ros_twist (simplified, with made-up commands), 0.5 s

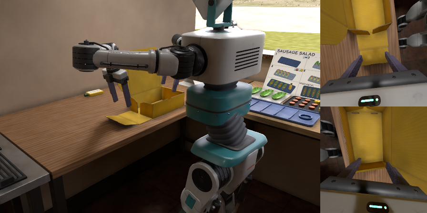R 468 -135 113, 20 8 -98, 97 -17 18, 96. L 449 203 107, 1 -23 -97, -100 -6 0, 88. Base. Camera -564 927 550, 67 -65 -36, -69 -72 0

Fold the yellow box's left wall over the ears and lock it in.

right_twist: {linear: {x: -0.001, y: 0.065, z: -0.058}, angular: {x: 0.49, y: 0.25, z: 0.42}}
right_gripper: {position: 0.096}
left_twist: {linear: {x: -0.001, y: 0.130, z: -0.115}, angular: {x: -0.02, y: -0.01, z: 0.00}}
left_gripper: {position: 0.088}
cmd_vel: {linear: {x: 0.000, y: 0.000}, angular: {z: 0.000}}
